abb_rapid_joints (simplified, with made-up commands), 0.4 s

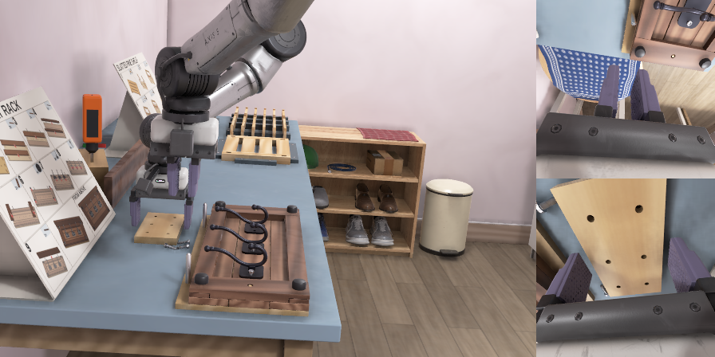R joints -28 -6 -32 81 -22 -61 128, 95 -3 25, 0 0 -100, 100 0 0, 92. L joints -51 49 -29 127 3 -61 143, 20 290 179, 0 0 -100, -100 0 0, 18. Torso joints 761. Base. Camera -96 1296 462, -1 -97 -25, -100 0 6
T_ROB_R: MoveAbsJ [-28.4,-6.3,-31.6,81.2,-22.4,-61.2,127.7], v10, fine, tool0;
T_ROB_R: g_MoveTo 91.6;
T_ROB_L: MoveAbsJ [-50.9,49.0,-28.9,126.8,2.8,-61.0,143.3], v10, fine, tool0;
T_ROB_L: g_MoveTo 17.7;
Set_torso [761.5];
Set_base [0.0,0.0,0.0];

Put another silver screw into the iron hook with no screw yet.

T_ROB_R: MoveAbsJ [-27.7,-6.5,-31.2,78.9,-22.3,-59.6,128.0], v30, fine, tool0;
Set_base [0.0,-0.2,0.0];
